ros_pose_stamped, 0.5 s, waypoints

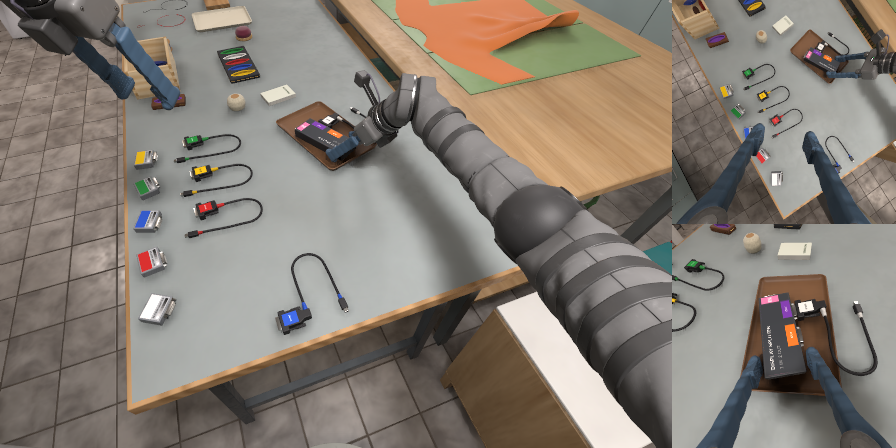R 782 36 28, 38 51 -77, 81 -59 1, 69. L 534 305 316, 36 -9 -93, -26 -97 0, 60. Camera 95 6 600, 62 5 -79, 7 -100 0
right_pose: {position: {x: 0.7822, y: 0.0363, z: 0.0276}, orientation: {x: -0.838, y: -0.428, z: -0.305, w: 0.150}}
right_gripper: {position: 0.0689}
left_pose: {position: {x: 0.5339, y: 0.3050, z: 0.3159}, orientation: {x: 0.973, y: -0.128, z: 0.189, w: 0.024}}
left_gripper: {position: 0.0604}

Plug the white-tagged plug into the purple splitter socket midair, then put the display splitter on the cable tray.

right_pose: {position: {x: 0.7695, y: 0.0185, z: 0.0818}, orientation: {x: -0.837, y: -0.428, z: -0.305, w: 0.150}}
right_gripper: {position: 0.0999}
